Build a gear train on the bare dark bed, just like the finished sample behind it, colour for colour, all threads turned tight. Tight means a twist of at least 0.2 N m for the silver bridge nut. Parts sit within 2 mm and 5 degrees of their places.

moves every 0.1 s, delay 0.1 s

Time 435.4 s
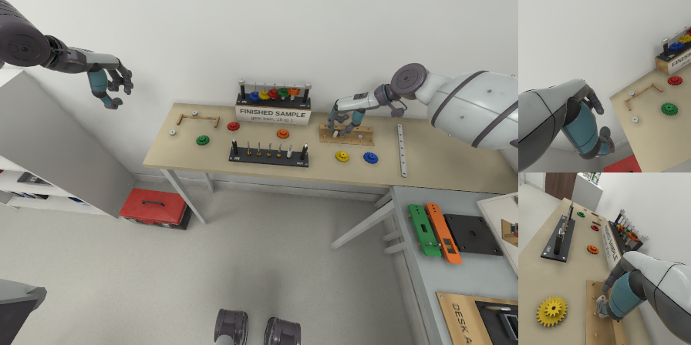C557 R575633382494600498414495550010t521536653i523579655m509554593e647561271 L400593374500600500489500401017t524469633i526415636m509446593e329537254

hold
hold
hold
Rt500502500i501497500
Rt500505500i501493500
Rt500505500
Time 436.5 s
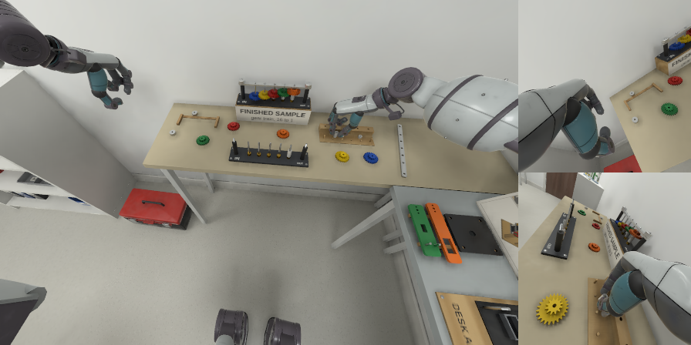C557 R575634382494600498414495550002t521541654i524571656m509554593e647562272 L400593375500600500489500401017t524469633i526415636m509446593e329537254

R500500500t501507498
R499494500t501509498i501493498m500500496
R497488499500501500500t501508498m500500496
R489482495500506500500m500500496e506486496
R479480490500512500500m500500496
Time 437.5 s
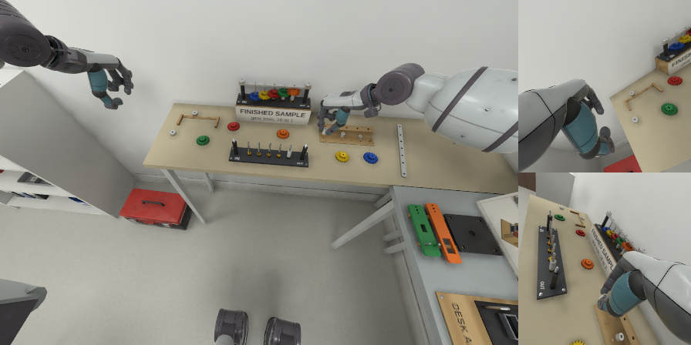C557 R556621374494600501439496579000t521542653i524571655m509554582e651554268 L400593375500600500489500401017t524469633i526415636m509446593e329537255

R458487480500524501500e490534503
R455484480500526500500e484530512
R453485479500528499500e478522523
R452484480501528499500e472515532
R453487480500527499500e466515537
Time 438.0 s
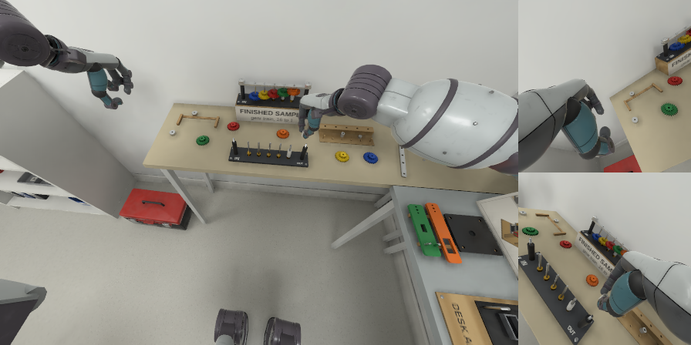C557 R534614364494600504481495598000t521542653i524571655m509555581e642567276 L400593375500600500489500401017t524469633i526415636m509446593e329537255

R456491481500524499500e461515539
R465498484500519499500e464513533
R474504487499512499500
R486504493499506499500
hold
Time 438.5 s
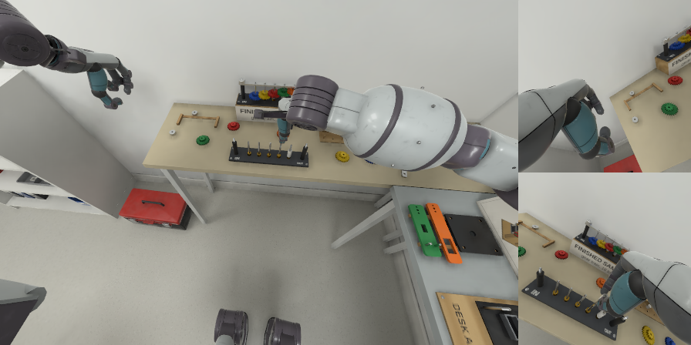C557 R518612356495600506510495599000t521542653i524571655m509555581e628573289 L400593374500600500489500401017t524469633i526415636m509446593e329537254

hold
hold
R500501500
R501505501
R502508502
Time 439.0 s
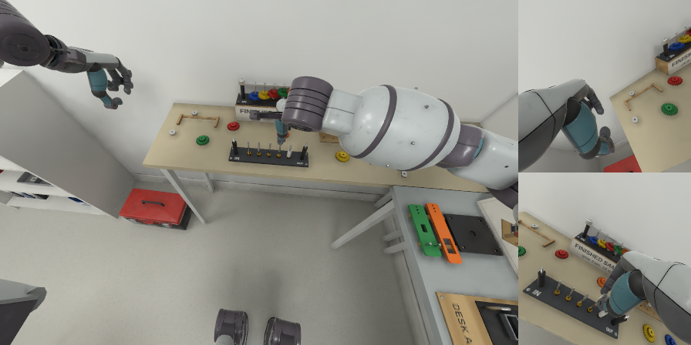C557 R518613357496600505510495599000t521542653i524571655m509555581e628573289 L400593374500600500489500401017t524469633i526415636m509446593e329537254

R503507501
hold
hold
hold
R499500501
R499501501
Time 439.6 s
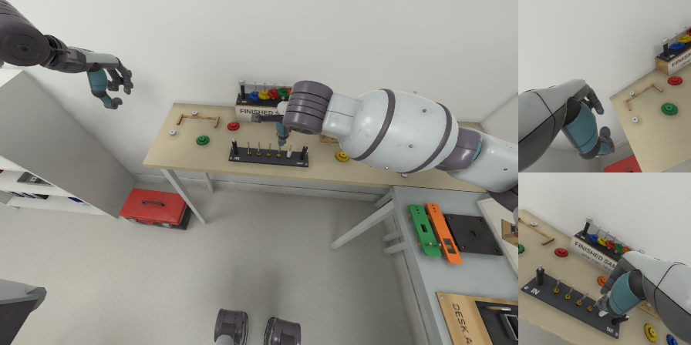C557 R519614357496600505510495599000t521542653i524571655m509555581e628574289 L400593374500600500489500401017t524469633i526415636m509446593e329537254

R499504501
R500506500
hold
hold
R500500500
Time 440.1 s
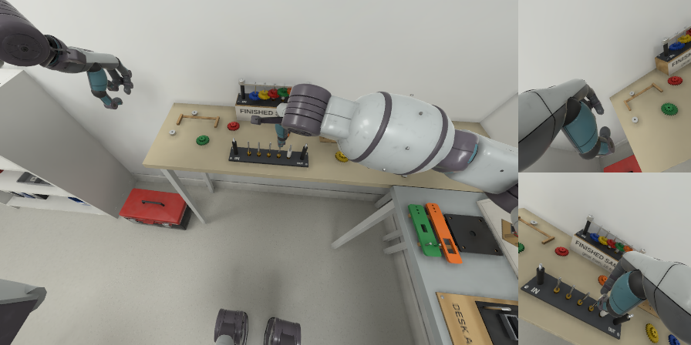C557 R518616357496600505510495599000t521542653i524571655m509555581e628575288 L400593374500600500489500401017t524469633i526415636m509446593e329537254

hold
hold
R499511500
R498522499
R499530498e499512495
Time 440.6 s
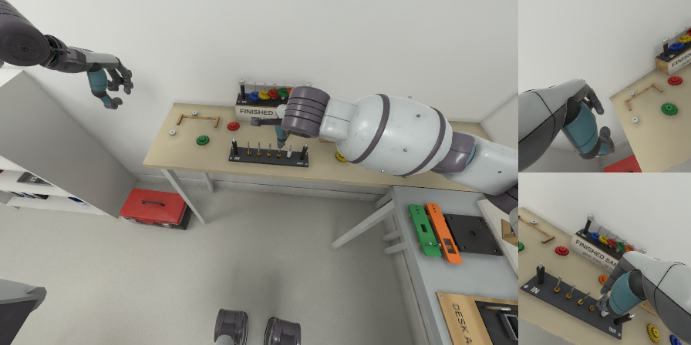C557 R518622357496600505510495599000t521542653i524571655m509555581e627578288 L400593374500600500489500401017t524469633i526415636m509446593e329537254

R499528499e499510495
R500523499e499509495
R500517499e499508496
R500510500
hold
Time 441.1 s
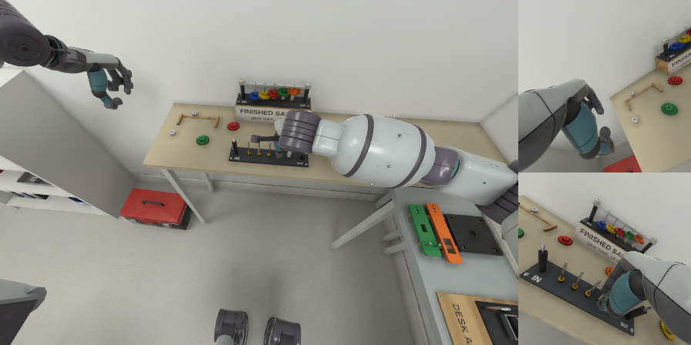C557 R518631357495600505510495599000t521542653i524571655m509555581e627582286 L400593374500600500489500401017t524469633i526415636m509446593e329537254

R500501500
hold
Rt502505499i501494499
Rt500502500i500498500
Rt500499500i500500499
Ri500501500
